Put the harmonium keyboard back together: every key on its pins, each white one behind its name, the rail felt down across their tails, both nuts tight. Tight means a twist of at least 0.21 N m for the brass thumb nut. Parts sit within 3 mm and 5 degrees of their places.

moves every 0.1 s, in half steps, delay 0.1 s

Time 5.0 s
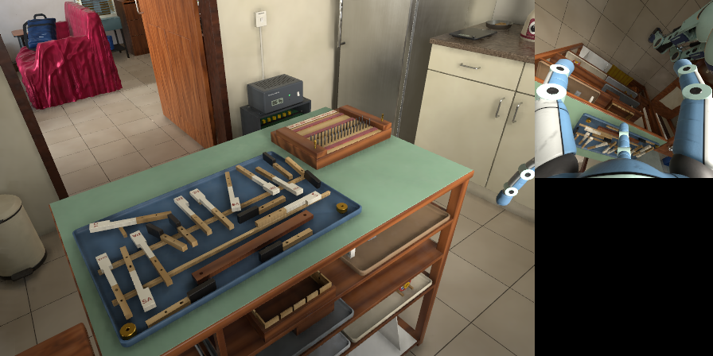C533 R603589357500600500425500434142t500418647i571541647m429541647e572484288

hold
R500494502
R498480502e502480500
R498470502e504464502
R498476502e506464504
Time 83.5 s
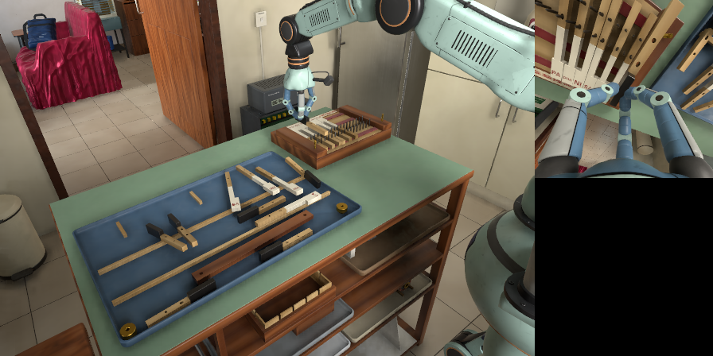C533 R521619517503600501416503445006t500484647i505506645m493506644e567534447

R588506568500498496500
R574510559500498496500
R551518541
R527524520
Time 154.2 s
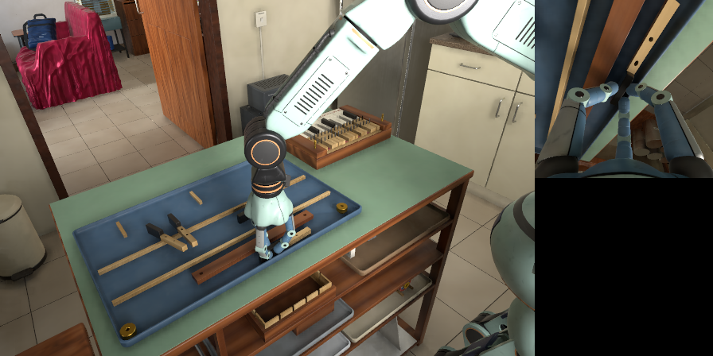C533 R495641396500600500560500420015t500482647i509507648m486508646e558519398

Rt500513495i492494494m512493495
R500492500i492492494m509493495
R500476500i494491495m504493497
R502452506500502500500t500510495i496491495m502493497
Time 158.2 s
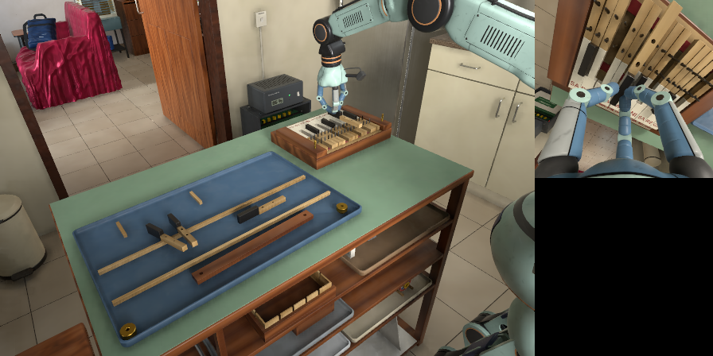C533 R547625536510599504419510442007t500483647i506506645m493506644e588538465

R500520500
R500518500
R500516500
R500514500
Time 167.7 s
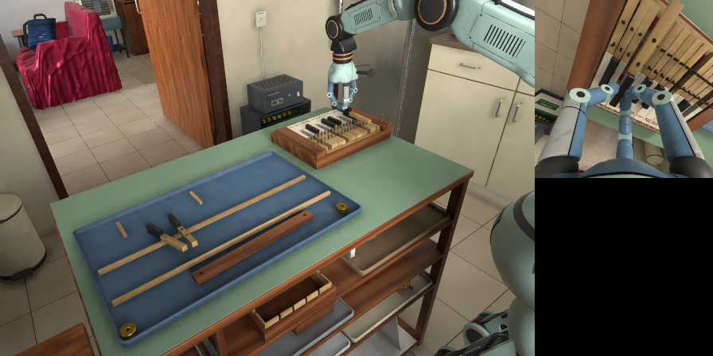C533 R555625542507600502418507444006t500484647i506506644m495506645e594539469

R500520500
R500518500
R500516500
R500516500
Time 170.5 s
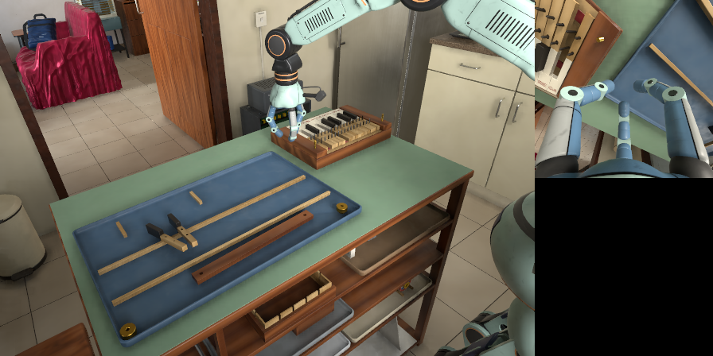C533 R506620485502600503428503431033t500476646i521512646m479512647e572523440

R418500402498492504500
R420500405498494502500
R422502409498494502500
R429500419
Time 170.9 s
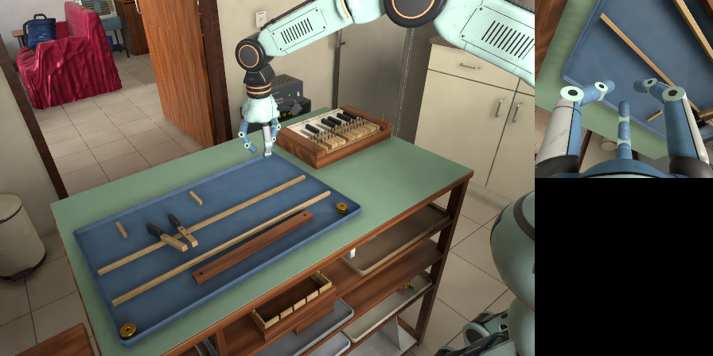C533 R488620465500600502432502427033t500476646i521512646m479512647e563528430

R448500438500496502500
R467500460
R483500479
hold
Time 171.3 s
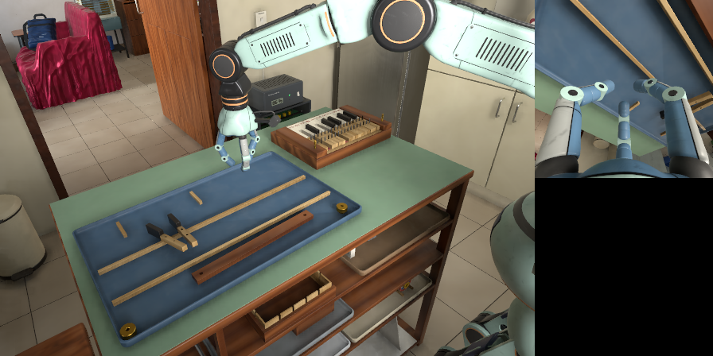C533 R476620451500600502434501425033t500476646i521512646m479512647e556536423

R498500500
hold
hold
hold
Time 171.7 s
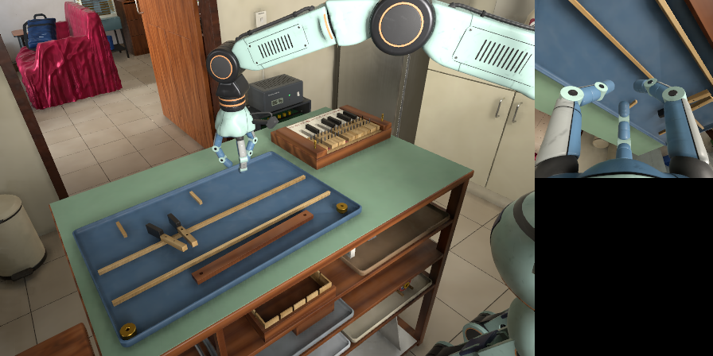C533 R476620450499600501434501425033t500476646i521512646m479512647e556536423

B500503500
B500507500
B500512500
B500517500
B500521500
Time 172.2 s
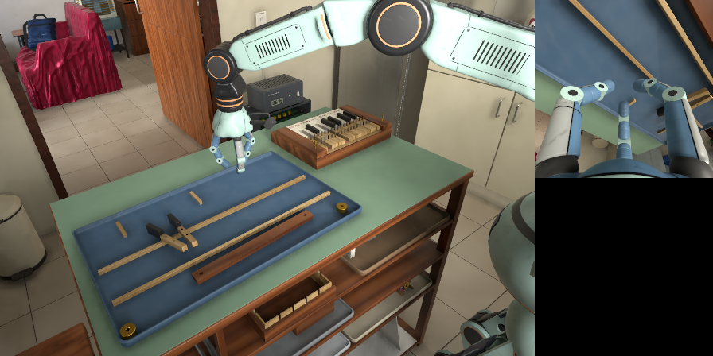C533 R474620449499600501434500425033t500476646i521512646m479512647e554536421

B500524500
B500528500
B500532500
B500534500
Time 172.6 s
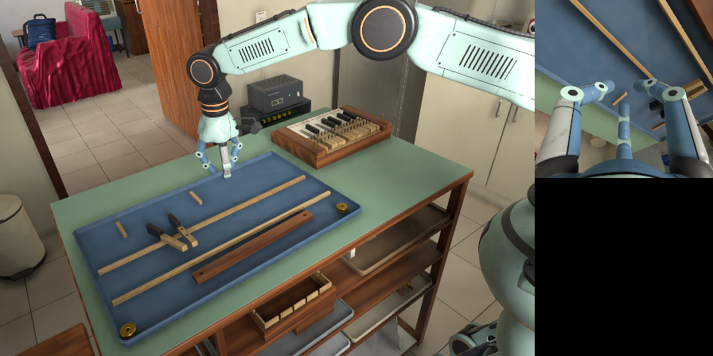C533 R465620443499600501434500425033t500476646i521512646m479512647e545536415

B500536500
B500536500
B500537500
B500537500
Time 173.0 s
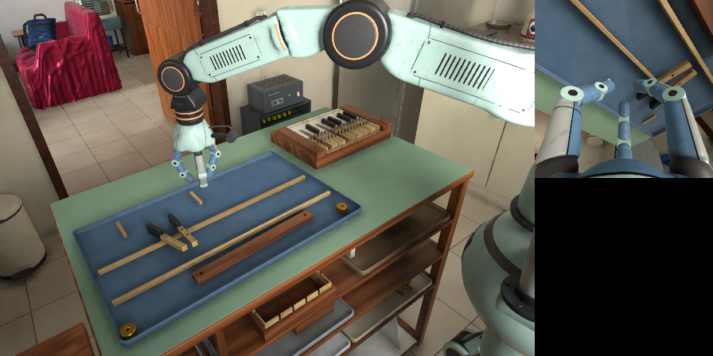C533 R452620434499600501434501425033t500476646i521512646m479512647e533536406

B500536500
B500535500
B500533500
B500530500
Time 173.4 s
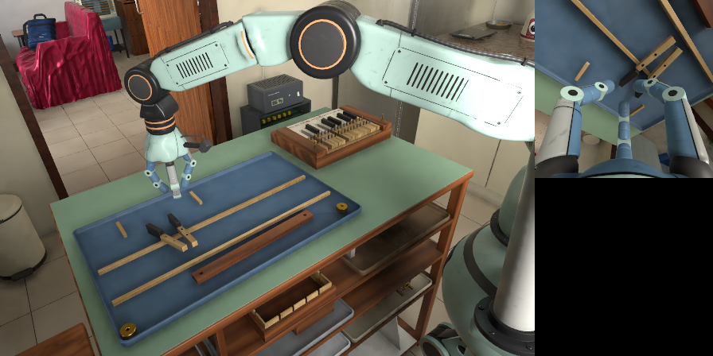C533 R439620425499600501434501425033t500476646i521512646m479512647e520536397

B501527500
B501523500
B500519500
B500515500
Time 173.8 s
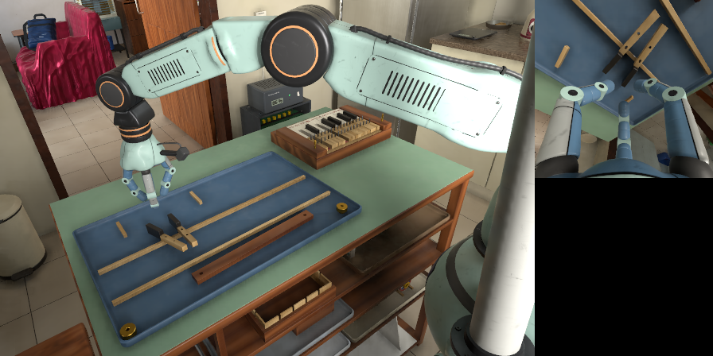C533 R429620418499600502434501425033t500476646i521512646m479512647e510536391

B500510500
hold
R502500502
hold
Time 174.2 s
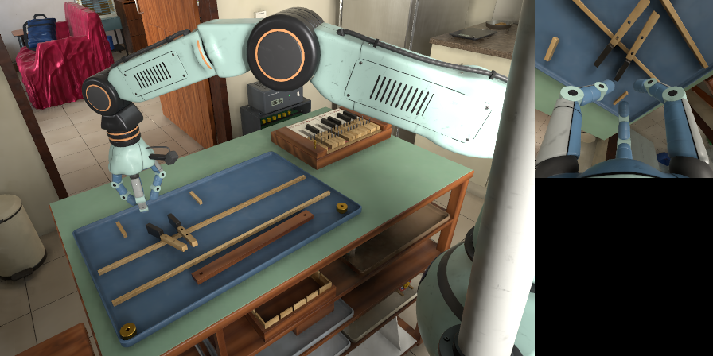C533 R425620415499600502434501425033t500476646i521512646m479512647e506536388

hold
hold
hold
hold
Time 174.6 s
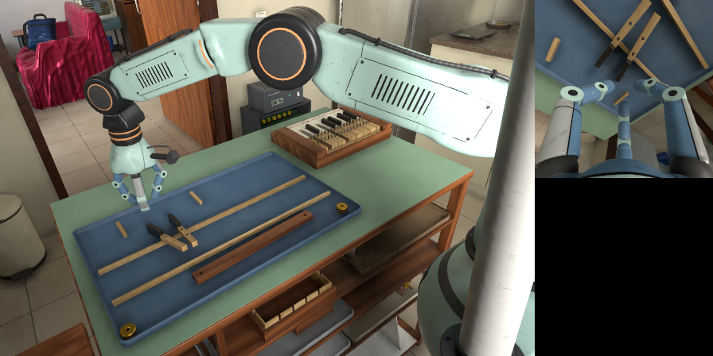C533 R426620416499600501434501425033t500476646i521512646m479512647e506536388

R500502500
R500520500
R498538502
R498548504
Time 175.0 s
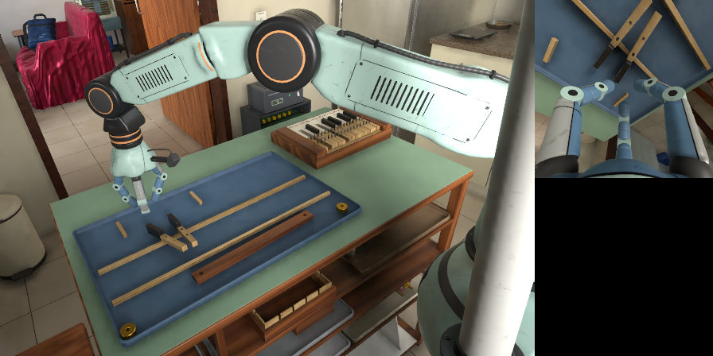C533 R426623415499600501434501425033t500476646i521512646m479512647e506537388

R498550502500500502500
R498550502
R500552500
R500546500
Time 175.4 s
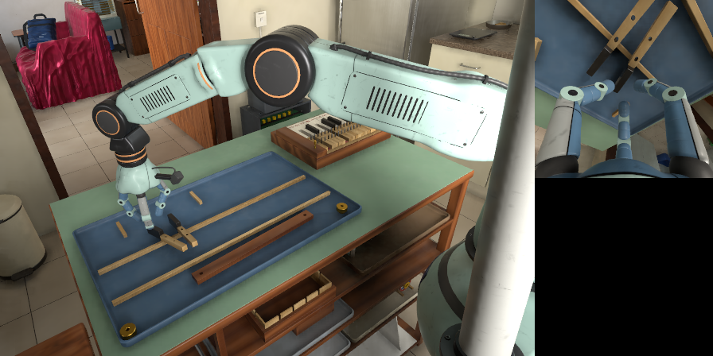C533 R425634416499600501434500425033t500476646i521512646m479512647e505543389

R500534500
R500520502
R502512500
R500506500
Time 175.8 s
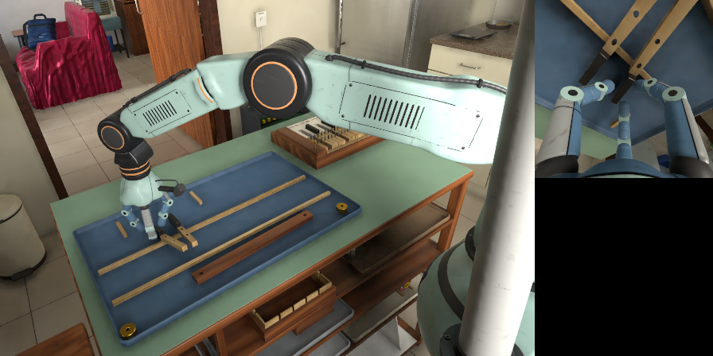C533 R425640416499600501434500425033t500476646i521512646m479512647e504547389

hold
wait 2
Rt500504500i496498500m504497500
hold
Rt500504500m504497500
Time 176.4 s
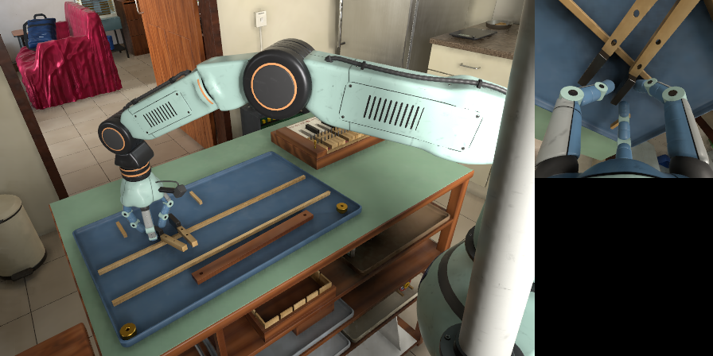C533 R425641416498600501434500425031t500477646i521512646m479512647e503548389

Rt500504500i496498500m504498500
Rt500504500i496498500m504498500
Rt500504500i496498500m504498500
Rt500505500i496498500m505497500
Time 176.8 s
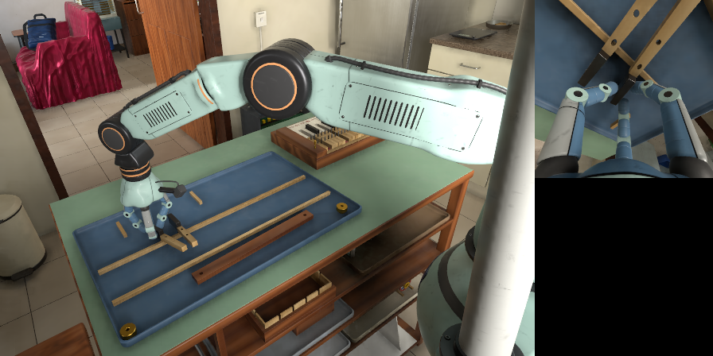C533 R425641416498600501434500425020t500482646i516509646m484509647e503548389

Rt500499500i496497500m501500500
Rt500499500i496497500
Ri496497500
Rt500501499i499499499m501499499
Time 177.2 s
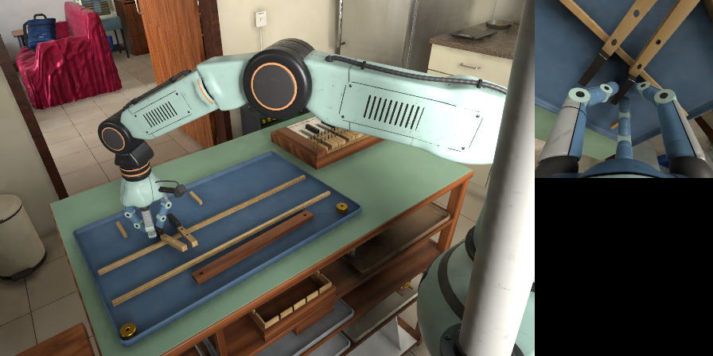C533 R425641416498600501434500425016t500482647i512508647m487509647e503548389

Rt500507497i494496496m508495496
Rt500513494i488492492m514491492
Rt500516493i485490490m517489490
R500492500t500515493i488490492m511491493
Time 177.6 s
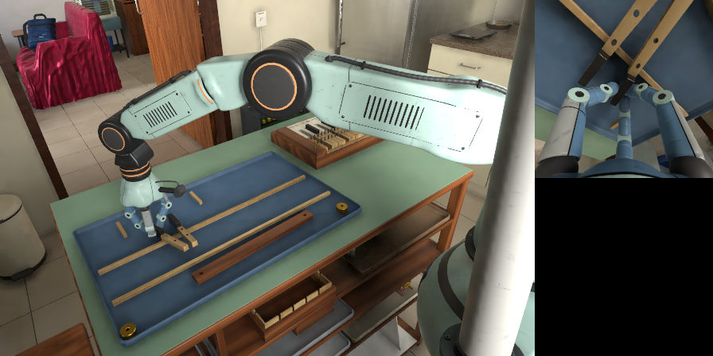C533 R425641416498600501434500425009t500483646i508507645m492507645e503548389

R500478500i491490493m508491495
R504456502
R509434509i491489493m507490494
R524422526
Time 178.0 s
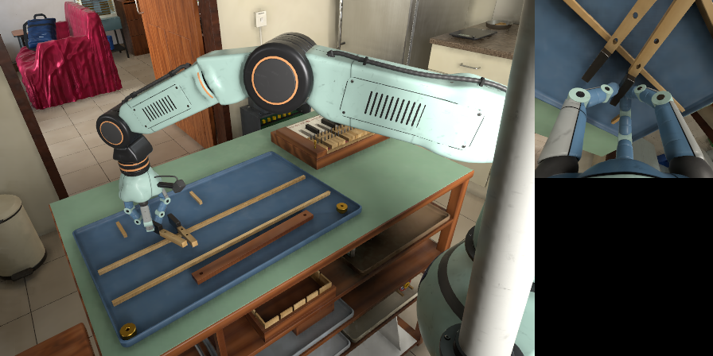C533 R426636416498600501434500425006t500484646i506506644m494506644e504544389

R547424549502502500500
R568442571502504500500i492488493m506490494
R581466583502504500500
R586486588502506500500
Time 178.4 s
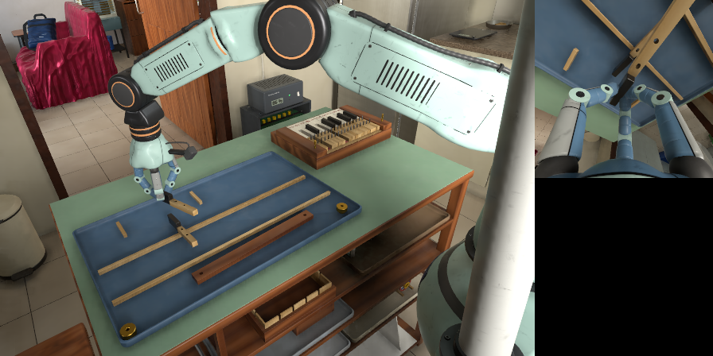C533 R435621426498600503433500426006t500484646i506506644m494506644e512528393

R586496590502506500500
R584500590504506500500i493488493m505489494
R586500590504506500500
R586498588504506500500
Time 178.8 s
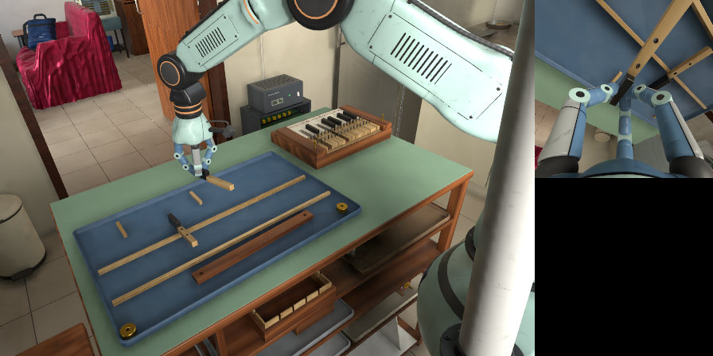C533 R454619445497600504430501429006t500483646i506506644m494506644e522519402

R588500588504506498500t500515492i494487494m505489495
R586500590504506500500
R586500590504506500500
R586498590504506500500t500516492i495487494m504489496
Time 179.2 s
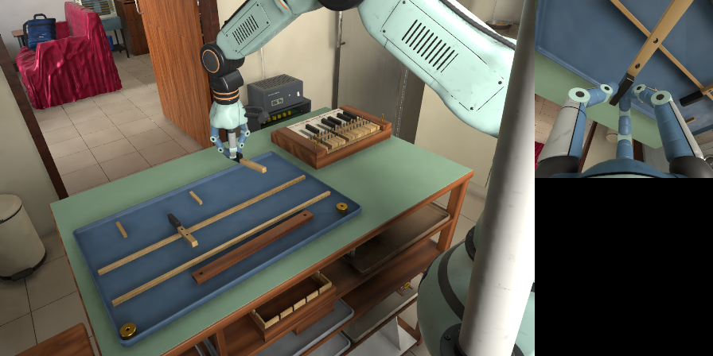C533 R473619464496600507427502432006t500483647i506505644m494505644e532515410

R586498590506508500500
R586500590506508500500
R586500588504506500500
R586500588504506500500t500517491i496487494m503489495
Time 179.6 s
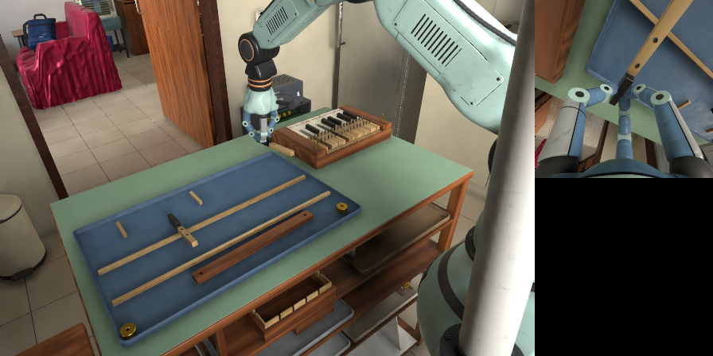C533 R492619484496599510423504436006t500483647i506505645m494505644e542514418

R586500590504506500500
R584502588504506500500
R586500590504506498500i496488494m502489496
R588500590504506498500
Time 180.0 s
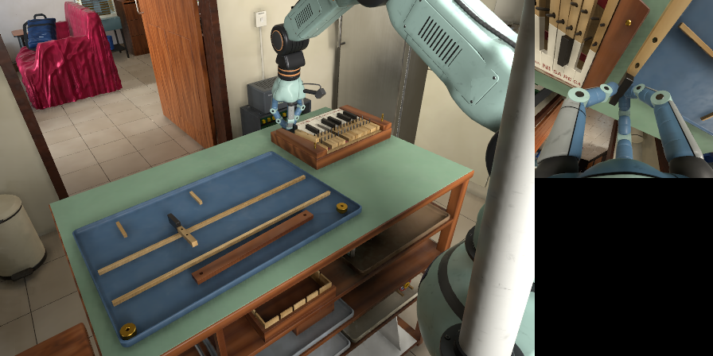C533 R510619503496599513421504439006t500483647i506505645m494505644e550518427

R586502588504504500500
R579508581504504500500
R568514571504504500500
R547522549
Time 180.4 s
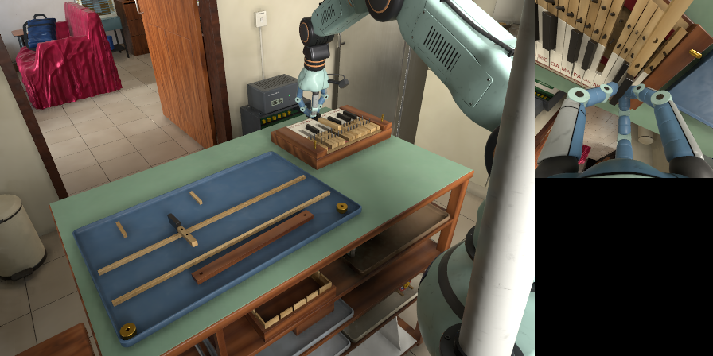C533 R527619519497599515419506442006t500483647i506505644m493505644e559527436

R525526524
R507522509
hold
hold
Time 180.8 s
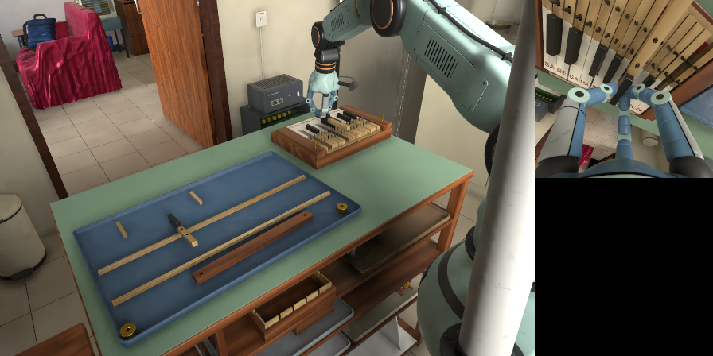C533 R536625528497599516418506443006t500483647i506505644m493505644e562534440

hold
R498504498502502500500
R496508496504502502500
R498510496502502502500
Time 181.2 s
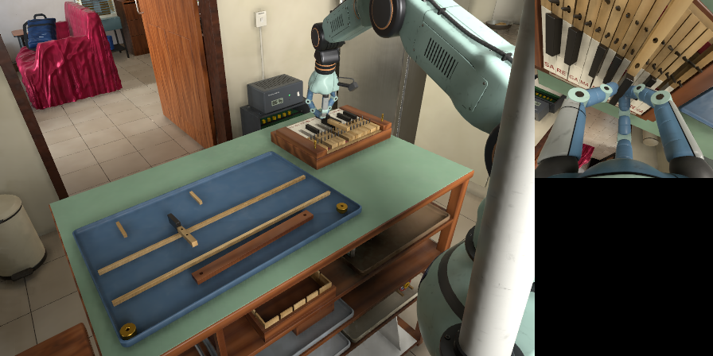C533 R535625528497599517418507444006t500483647i506505644m493505644e562533440

R500510498t500518490i496488495m501489496
R500512500
R500514500
R500520500
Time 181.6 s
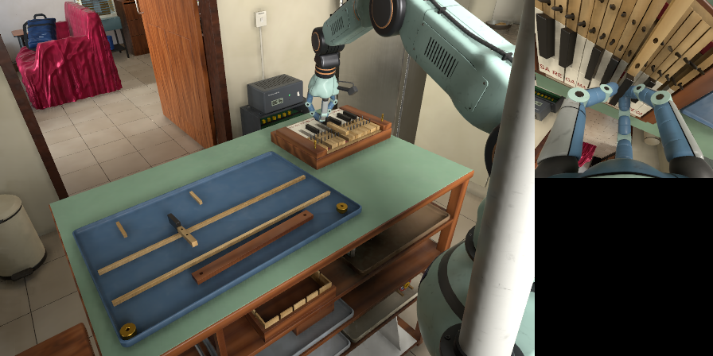C533 R535627528496598517417506444006t500483646i506505645m493505644e562533440

R500526500
R500518500
hold
hold
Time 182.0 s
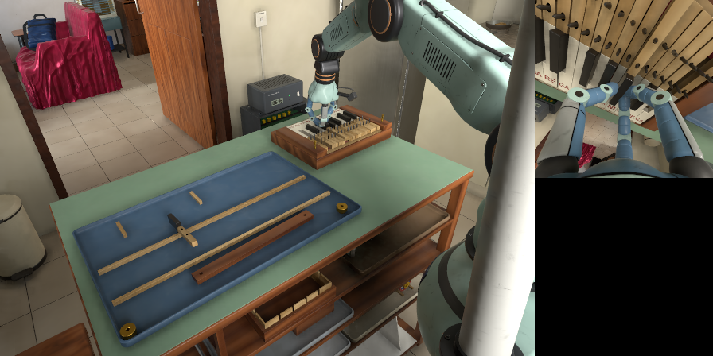C533 R535632528496598517417506444006t500483646i506505645m493505644e562536441

R500498500t500514493i497491496m501492497
Rt500505498i499497499m500497499
R500496500t500499500i501501500m499501500
R500492500t500497500i503502500m497502500
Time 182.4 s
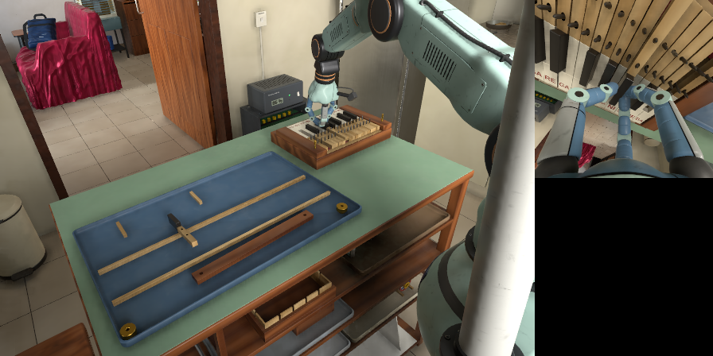C533 R535632528496598517417506444007t500482646i507505645m493505644e562535441

R498478500t500495499i505502500m495502500
R492466493t500492500i513506501m488506502
R470460470498500500500t500494500m489505502
R444464442496500498500t500499501i509504502
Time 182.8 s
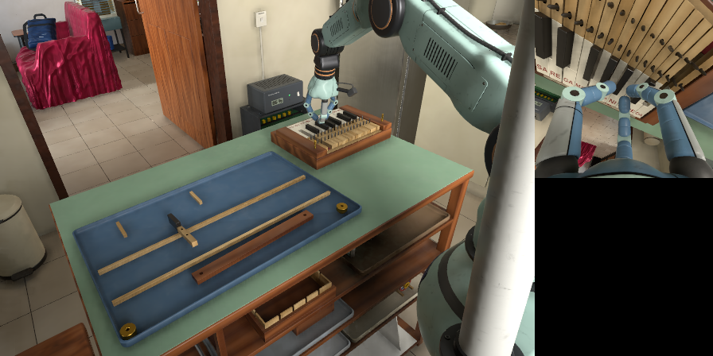C533 R535627527496598517417506445018t500477646i512508645m488508644e562533440

R423474421494500498500t500502500i504502501
R412488410492500497500
R408496408492500495500
R408500406492498495500
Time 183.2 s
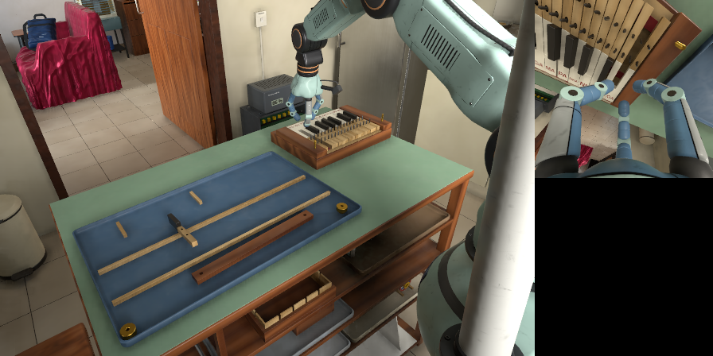C533 R519622512497599514417506444031t500476647i520512646m480512646e554522432

R408500406490498497500
R410500408490500497500
R408500406490500497500
R406500406490500495500
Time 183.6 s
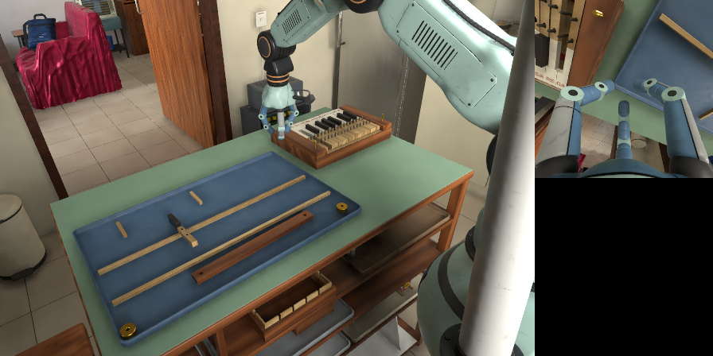C533 R500621492500600508418505444031t500476647i521512646m480512646e544519423

R408502406488500495500
R408502406488498497500
R408500406490498497500
R408500408490500497500
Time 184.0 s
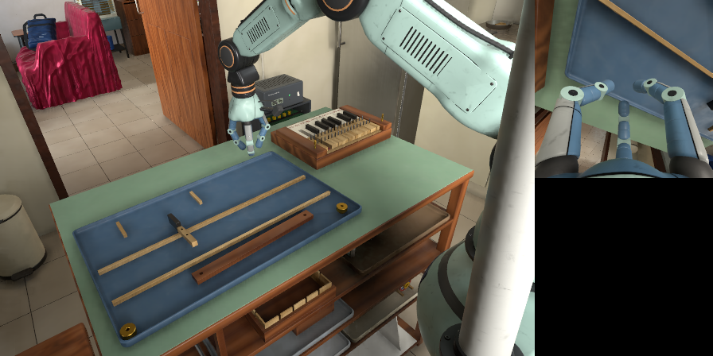C533 R479622471503600501418503443031t500476647i521512646m480512646e533520416

R408502406490500497500
R408502408490500497500
R408500406490500497500
R410502408492498497500
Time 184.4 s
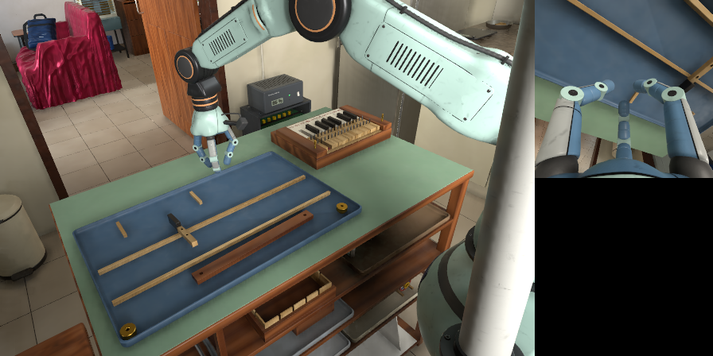C533 R459622451506600495418502443031t500476647i521512646m480512646e521527408

R410512408494498498500
R416526412494500498500
R436542434494500498500
R459554457
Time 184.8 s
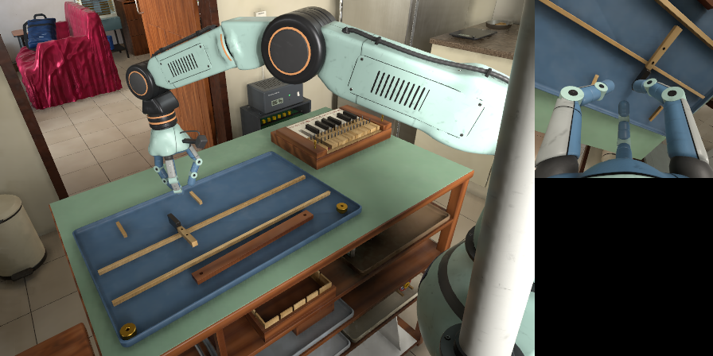C533 R440624431509599490419501442031t500476647i521512646m480512646e510541400

R479550481496500502500
R492536493498500502500
R500518502
R500506502
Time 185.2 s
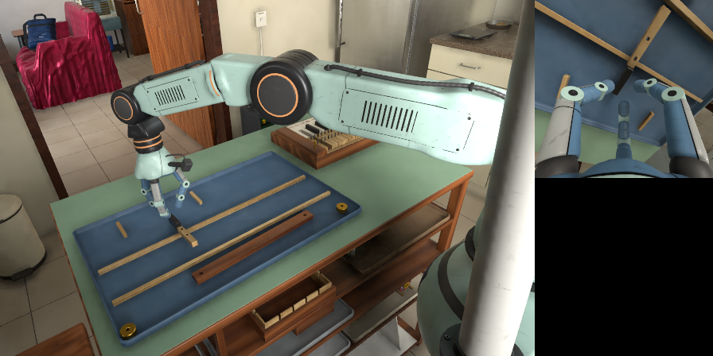C533 R434634425509599487419500442031t500476647i521512646m480512646e506554397

hold
R500500500
hold
hold
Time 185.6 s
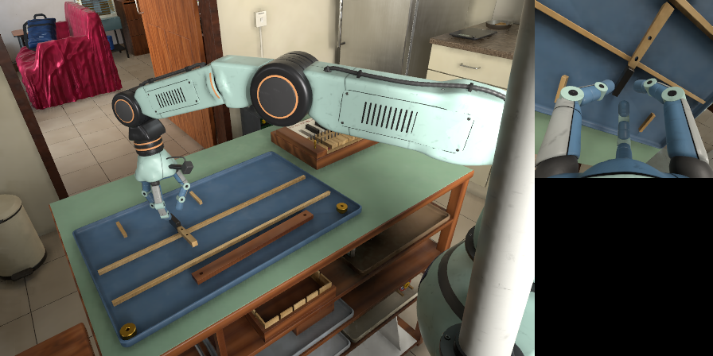C533 R434635425509599488419500442031t500476647i521512646m480512646e506554398

R502508496
R505516492
R504522494
R502524498
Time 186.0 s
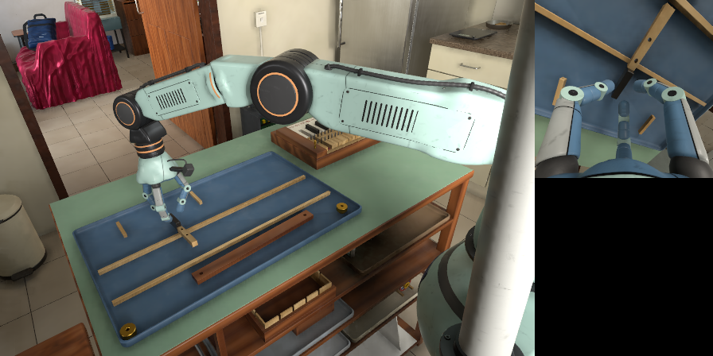C533 R435636424509599488419500442031t500476647i521512646m480512646e506553397

R502522500
R500514500
hold
R500502500
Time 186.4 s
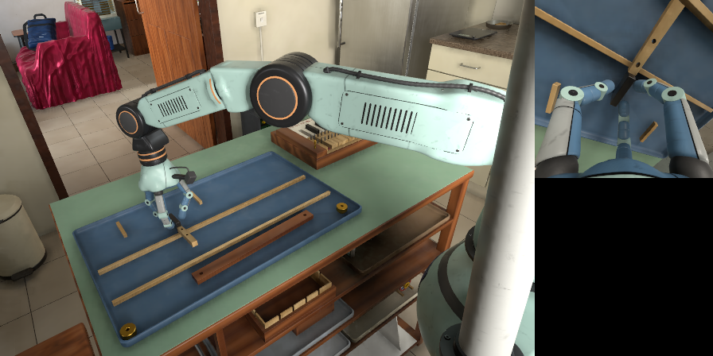C533 R435641424509599488419500442031t500476647i521512646m480512646e506555397

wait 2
Rt500505500i496498500m503498500
hold
Rt500505500i496498500
Rt500505500i496497500m503498500
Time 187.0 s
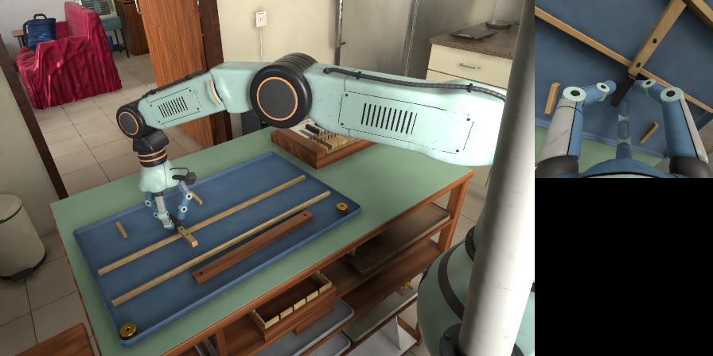C533 R435641424509599488419500442026t500479647i518511646m482511646e506555397

Rt500505500i496497500m503498500
Rt500505500i496497500m503498500
Rt500500499i500499500m504498500
Rt500499499m504498500
